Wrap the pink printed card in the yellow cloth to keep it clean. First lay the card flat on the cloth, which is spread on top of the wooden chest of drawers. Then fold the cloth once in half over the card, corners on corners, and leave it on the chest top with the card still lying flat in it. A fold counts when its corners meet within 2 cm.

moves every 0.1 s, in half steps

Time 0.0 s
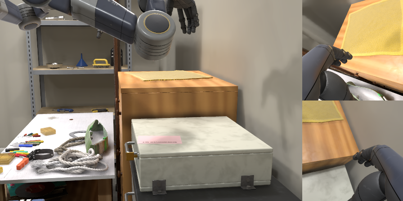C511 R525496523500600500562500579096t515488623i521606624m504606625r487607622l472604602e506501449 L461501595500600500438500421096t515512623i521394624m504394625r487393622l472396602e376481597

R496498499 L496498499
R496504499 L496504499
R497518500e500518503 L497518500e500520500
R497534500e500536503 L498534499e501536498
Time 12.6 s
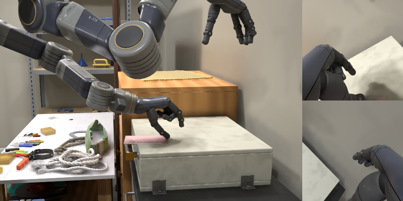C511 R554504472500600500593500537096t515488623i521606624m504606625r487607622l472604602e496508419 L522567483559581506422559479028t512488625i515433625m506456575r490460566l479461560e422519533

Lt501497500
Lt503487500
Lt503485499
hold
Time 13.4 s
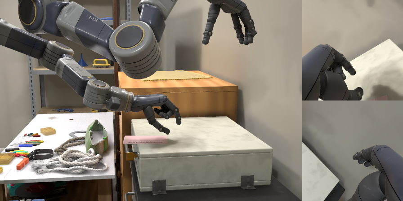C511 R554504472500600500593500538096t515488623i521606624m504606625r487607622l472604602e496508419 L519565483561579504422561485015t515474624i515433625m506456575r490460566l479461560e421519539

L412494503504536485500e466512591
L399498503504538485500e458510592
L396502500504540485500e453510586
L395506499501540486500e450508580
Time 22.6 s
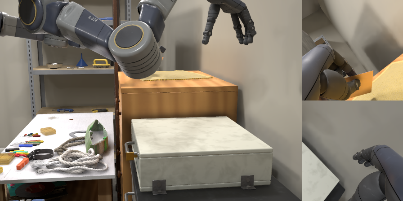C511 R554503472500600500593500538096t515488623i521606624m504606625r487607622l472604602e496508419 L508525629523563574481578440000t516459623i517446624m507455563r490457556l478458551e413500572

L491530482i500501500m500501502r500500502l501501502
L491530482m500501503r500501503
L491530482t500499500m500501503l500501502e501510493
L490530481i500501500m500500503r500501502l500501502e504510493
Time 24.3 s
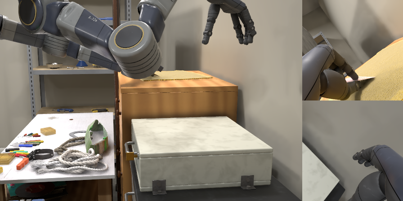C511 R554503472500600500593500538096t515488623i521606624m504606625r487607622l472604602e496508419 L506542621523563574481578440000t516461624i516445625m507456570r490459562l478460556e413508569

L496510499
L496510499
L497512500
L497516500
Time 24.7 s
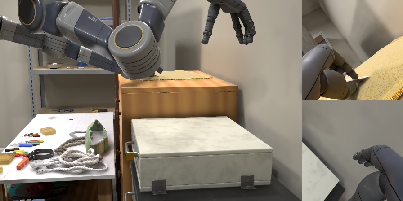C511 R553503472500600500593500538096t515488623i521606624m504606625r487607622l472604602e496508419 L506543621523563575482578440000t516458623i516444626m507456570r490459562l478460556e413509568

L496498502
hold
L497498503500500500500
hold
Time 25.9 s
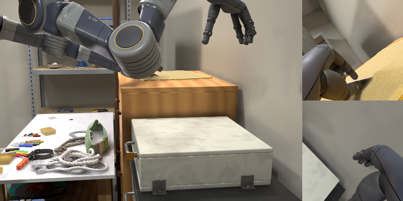C511 R554503472500600500593500538096t515488623i521606624m504606625r487607622l472604602e496508419 L505541620523563574481578440000t515464624i516442625m507457573r490459563l478460557e412508570

L485496459m499500502r500500502
L485498459
L488498474r500501501l500501501
Lr500501501
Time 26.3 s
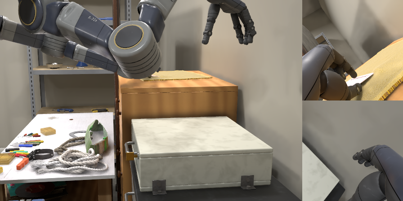C511 R554503472500600500593500538096t515488623i521606624m504606625r487607622l472604602e496508419 L503541612523563574481578440004t515467624i516440625m506457575r490459565l478460559e410509572

hold
hold
Ll501500500
hold
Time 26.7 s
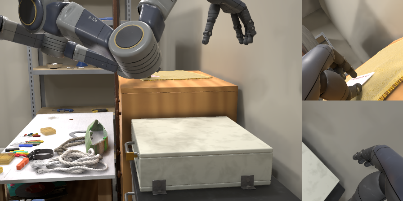C511 R554504472500600500593500538096t515488623i521606624m504606625r487607622l472604602e496508419 L503541612523563574481578440004t515467624i516440625m506457575r490460566l478461560e410509572

Rm500499500
Ri498500500m500485500r500492501l500499501
Ri496500500m500453485r500462496l502480507
Ri495500500m501445465r502437471l505448498
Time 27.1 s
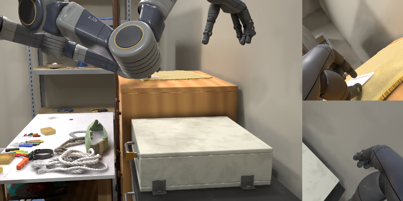C511 R554503472500600500593500538092t515488623i519606624m504585623r487592623l472599605e496508419 L503541612523563574481578440004t515467624i516440625m506457575r490460566l479461560e410509572

Rm502459453r502448450l507438471
Ri498500500m502483465r502475452l505460452
Rr501496474l502487464
Rl500500483
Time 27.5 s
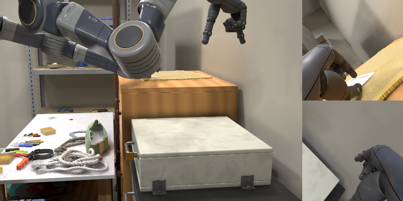C511 R554503472500600500593500537071t515488623i516605624m506544576r490540569l479538565e496508419 L503541612523563574481578440004t515467624i516440625m506457575r490460566l479461560e410509572

hold
R496498505t500508501i500492501r500500498l500501497 L497494497
R494500513t500512501i500489501 L495486493497500500500
R491504526t500513501i500488501 L490474490494500501500
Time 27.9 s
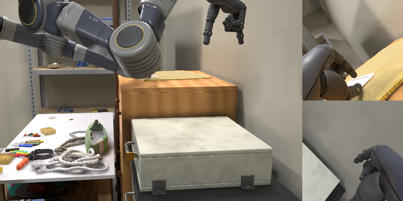C511 R554504473500600500593500537060t515495624i515597625m506543575r490540566l478539560e497508420 L503540611522564574481577439004t515467624i516440625m506457575r490460566l479461560e410508572

R487508544502502501500t500513500i500487500 L486460486493500502500
R486510555504502501500t500513500i500486500 L472452487490502502500e481470533
R485510563t500513500i500488500 L451454496486504504500
R481512570503502500500t500512500i500487500 L427458510485504506500
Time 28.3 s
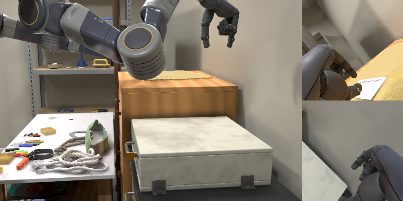C511 R551506485500600502593500537036t515511624i515581625m506543575r490540566l478539560e500509425 L497531609522569568478572434004t515467624i516440625m506457575r490460566l479461560e404503580

R481514580504502501500t500510500i500495500 L403464524485506506500
R479514589504502501500t500502500i500495500e523498547 L389468531482508506500e396484570
R478516593504502501500t500502500e523496550 L388470532482508506500e389480559
R478516593504502501500t500499500i500499500 L388470532482506506500e387482547
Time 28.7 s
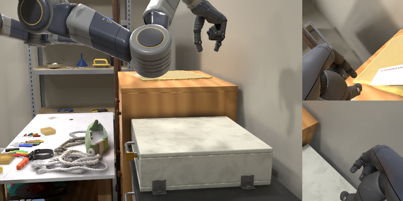C511 R547510504499600505594500535025t515518624i515574625m506543575r490540566l478539560e505509436 L475524615522578558472562427004t515467624i516440625m506457575r490460566l479461560e382499595

R481518593504502501500t501510498i501491498m500500498r500500499l501500499 L389470531481506508500e384486534
R482518594504502501500t500502500i500499500m500500499r500500501l501500500 L391472529482508509500e380488523
R479518594506504502500t500508499i500493499m500500499r500500499l501500499 L391478529484508507500e379490512
R478518596t499497501i499504501m500500501r500500501l500500501 L392484531484506507500e379490502
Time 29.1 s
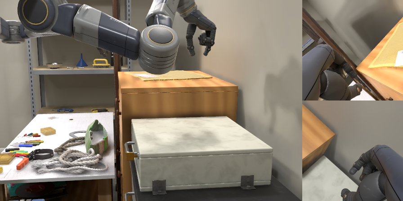C511 R544514523497600507594500534018t516523624i516570625m506543573r490540566l479539559e508509450 L454519620521586547465552422004t515467624i516440625m506457575r490460566l479461560e355497601

R479518594504502501500 L394488532484506507500e384494490
R479518594506502499500 L395490530484506507500e387496480
R479518594506502499500i500501500 L396490529484508507500e390494470
R481516593504502501500 L396488529485508509500e398492463
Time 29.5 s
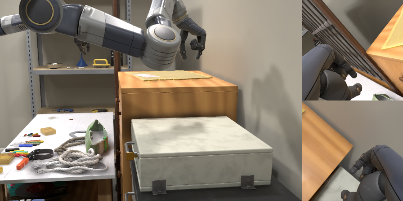C511 R540519548497599511595500532021t515521625i515572625m506543574r490540567l479539560e510508465 L428517627518593534457538418004t515467624i516440625m506457575r490460566l479461560e329495596

R481518593506502502500 L395488530485506509500e408492458
R481518593506502502500 L396490529482506509500e416492454
R481516593506502499500 L396490529482508509500e424492451
R480518590506502499500 L399490528485508509500e436494452
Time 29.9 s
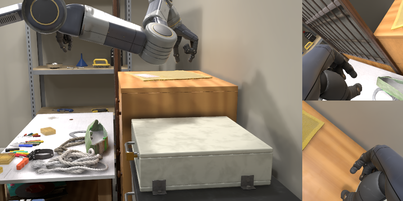C511 R536522566495599514595500530021t515521625i515572625m506543574r490540567l479539560e508506482 L407515633513596523452526417004t515467624i516440625m506457575r490460566l479461560e310494586

R483522584504504501500 L403492527487506510500e451494459
R486524577504504501500 L421492521488506508500e469496472
R487524570 L446494512491504505500e481494482
R488526565506502499500 L469496506e494498492
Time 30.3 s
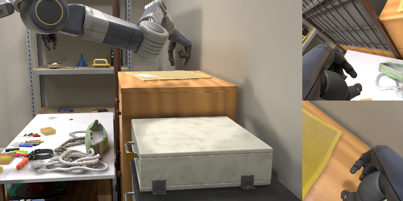C511 R532528587495598517596500528021t515521625i515572625m506543574r490540567l479539560e502504496 L387514639508599512446515417004t515467624i516440625m506457575r490460566l479461560e301493578

R489526561 Le498500499
R489526558504502501500
R489524558 L501500496
R489520548503500500500
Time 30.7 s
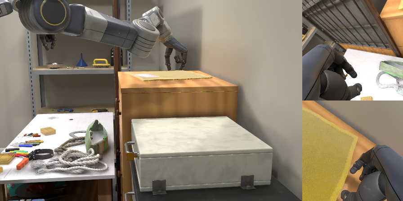C511 R530534602494598519596500527021t515521625i515572625m506543574r490540567l479539560e495502507 L385514639508599512446514417004t515467624i516440625m506457575r490460566l479461560e300493577

R492514532503500500500
R496506515
hold
R501498496
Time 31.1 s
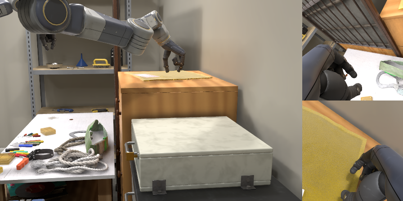C511 R528536607494598520596500527021t515521625i515572625m506543574r490540567l479539560e492501512 L385514639508599512446514417004t515467624i516440625m506457575r490460566l479461560e300493577

hold
hold
hold
hold
R504500495 L502498494
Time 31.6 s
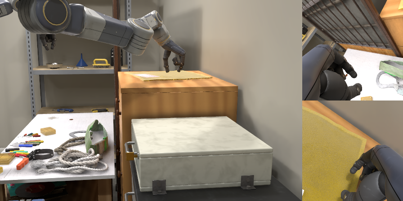C511 R528536607494598520596500527021t515521625i515572625m506543574r490540567l479539560e492501512 L385514639508599512446514417004t515467624i516440625m506457575r490460566l479461560e300493577

hold
hold
hold
R499506494
R499516494
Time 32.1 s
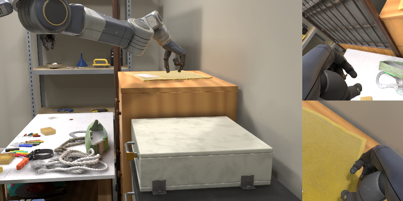C511 R529537607494598521596500527021t515521625i515572625m506543574r490540567l479539560e492502511 L386514639508599512446514417004t515467624i516440625m506457575r490460566l479461560e301493578

R501526496
R501530496
R499526494
R499518494
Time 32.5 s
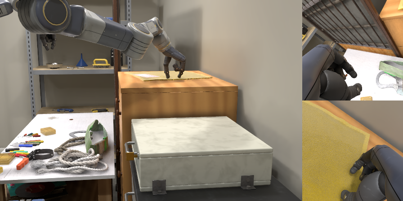C511 R529543606494598520596500527021t515521625i515572625m506543574r490540567l479539560e492505511 L386514639508599512446514417004t515467624i516440625m506457575r490460566l479461560e301493578

R500508490
R501508480
R503508468 L503500497
R503508456i499500500
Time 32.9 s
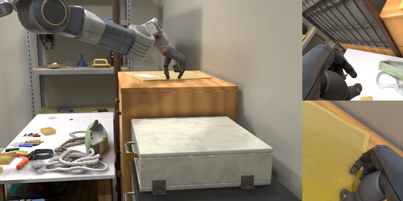C511 R529543604495598521596499527021t517522624i516572625m506543574r490540567l479539560e494507507 L385514639508599512446514417004t515467624i516440625m506457575r490460566l479461560e301493578

R505508447e525520453
R504508441t497499500
R504508439
R503508440t496499500
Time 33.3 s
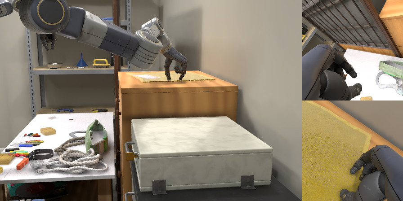C511 R529543593495598522596499527021t517522624i515572625m506543574r490540567l479539560e499512497 L386514639508599512446514417004t515467624i516440625m506457575r490460566l479461560e301493578

R503508440
R503508440t496498500
R503508440t496498500
R503508440e511516452
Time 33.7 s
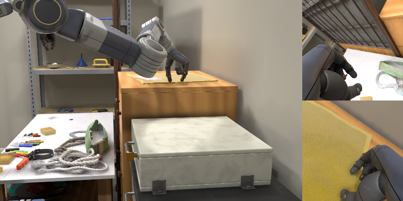C511 R530543582495598522596499527021t516522624i515572625m506543574r490540567l479539560e502517486 L386514639508599512446514417004t515467624i516440625m506457575r490460566l479461560e301493578

R503508443t496498500i500501501
R503508449
R502506460t496498500
R501504470i499500500
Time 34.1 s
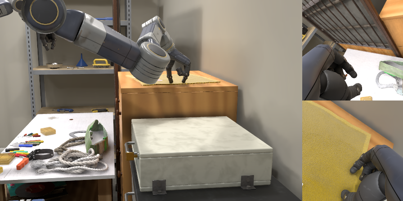C511 R530543571495598521596499527022t514521624i515573626m506543574r490540567l479539560e503520478 L386514639508599512446514417004t515467624i516440625m506457575r490460566l479461560e301493578

R502492481
R502476491500502500500
R514464499503508500500t500499500
R530458504504516501500t502501500i500499499
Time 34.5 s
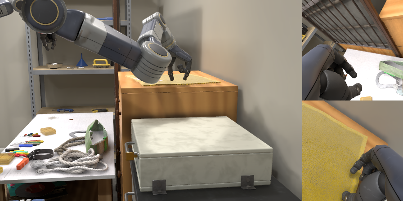C511 R532539570495597522597499524023t512520624i514573626m506543574r490540567l479539560e504518478 L386514639508599512446514417004t515467624i516440625m506457575r490460566l479461560e301493578

R555458512507528501500t503501500e507462532
R575462515510538500500e505456541
R584474517513542500500t501501500e499464546
R584486517514542499500e495468547
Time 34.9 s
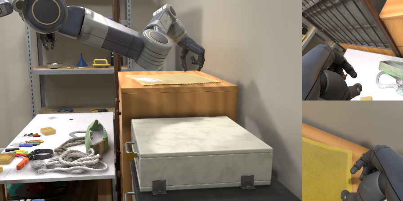C511 R547531573501596529600500498022t515521624i515572625m506543574r490540567l479539560e505510486 L386514639508599512446514417004t515467624i516440625m506457575r490460566l479461560e301493578

R583498519513542497500
R579506518511540496500
R562510512509532495500
R545508508507524495500
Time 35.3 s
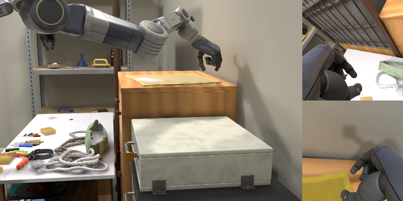C511 R564532578512593535595499470021t515521624i515572625m506543574r490540567l479539560e502504497 L386514639508599512446514417004t515467624i516440625m506457575r490460566l479461560e301493578

R523504503503514497500
hold
R501500496501500498500
R499500494
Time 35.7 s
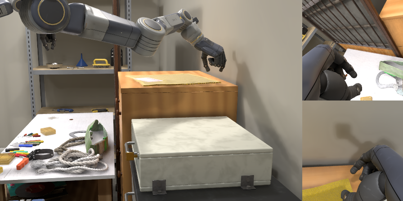C511 R568533579515592535593499464021t515521624i515572625m506543574r490540567l479539560e501502500 L386514639508599512446514417004t515467624i516440625m506457575r490460566l479461560e300493577

hold
hold
R498508499499502502500
R500518500496502502500
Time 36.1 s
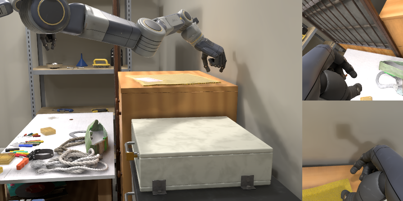C511 R568534579515592535593499464021t515521624i515572625m506543574r490540567l479539560e500502500 L386514639508599512446514417004t515467624i516440625m506457575r490460566l479461560e301493578

R499530502495502503500
R499538502492504504500
R500534503
R499526502
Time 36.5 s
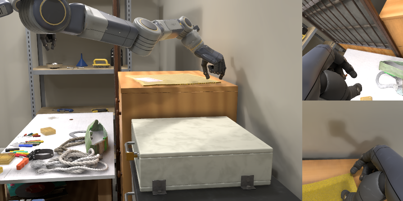C511 R568541580513594530592499462021t515521624i515572625m506543574r490540567l479539560e497501505 L386514639508599512446514417004t515467624i516440625m506457575r490460566l479461560e301493578

R500520497499500502500
R499512494
R499508494
Ri500501501
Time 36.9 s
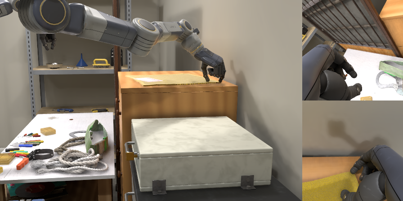C511 R568544580513595530593499462021t515521624i515572625m506543574r490540567l479539560e496502506 L386514639508599512446514417004t515467624i516440625m506457575r490460566l479461560e301493578

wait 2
Ri500501500
R497508497
R494508498t499503500i500499500
R493508499t500507499i501491499m500500499r500500499l500500499
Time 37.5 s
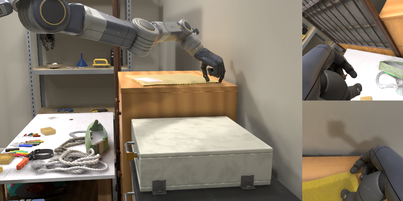C511 R567544580513594530592499462020t516523624i515573626m506543574r490540567l479539560e496502506 L386514639508599512446514417004t515467624i516440625m506457575r490460566l479461560e301493578

R492508501t501514497i502483496m500500497r500500497l501500497
R490508500t501521494i503477493
R491508498t501518495m500500497r500500497l501501497
R494504498i501491497m500500497r500500497l501500497
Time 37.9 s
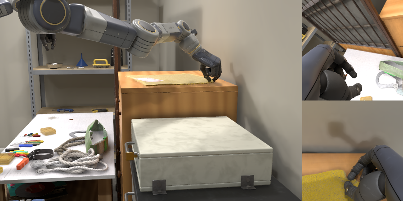C511 R566544581513595530593499462000t517537621i517554621m507543571r490540563l479539557e496503506 L386514639508599512446514417004t515467624i516440625m506457575r490460566l479461560e301493578

R496504499t500509497i501492498m500500497r500500497l501500498
R496506499t500510497i501491497m500500497r500500497l500500498
R494506498t500511497i501490497m500500497r500500497l500500498
R493508499t500512496i501489496m500500497l500500498
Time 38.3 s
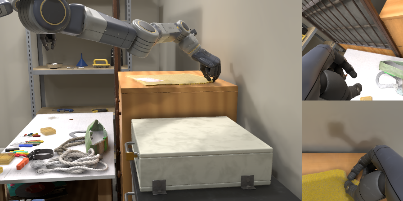C511 R565544581513594530592499462000t517539621i517555622m507543567r490540560l479540554e496503506 L386514639508599512446514417004t515467624i516440625m506457575r490460566l479461560e301493578

Ri502487496m500500497r500501497l500501498
Rt500513495m500500497
R493510499m500501498l500501499
Rt501514495i503486494r500501499l500501499
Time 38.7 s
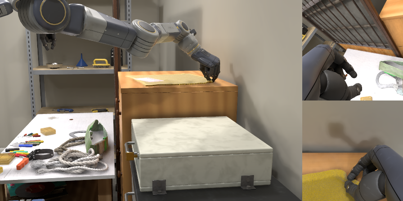C511 R565544581514594530592499462000t516539622i517554623m507544564r490541557l479541552e496503506 L386514639508599512446514417004t515467624i516440625m506457575r490460566l479461560e301493578

R496510499m500501499
Rr499502499l500501499
Ri501485494
hold
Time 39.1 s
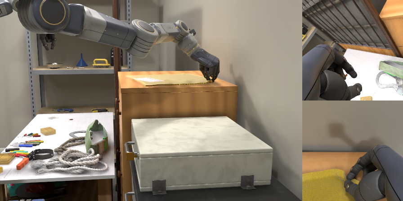C511 R564544581514594530592499462000t517539622i518554624m507545563r490542556l478542551e496503506 L386514639508599512446514417004t515467624i516440625m506457575r490460566l479461560e301493578

Rt500514495
hold
Rt501515495i503485494
Ri503484493
hold
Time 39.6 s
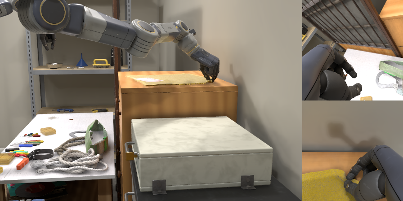C511 R564544582513594530592499462000t517540623i518554624m507545563r490542556l478542551e496503506 L386514639508599512446514417004t515467624i516440625m506457575r490460566l479461560e301493578

R501500498500500500500t500516494i501483493
R500500497
R498500496
R494486495t501517493i503482492
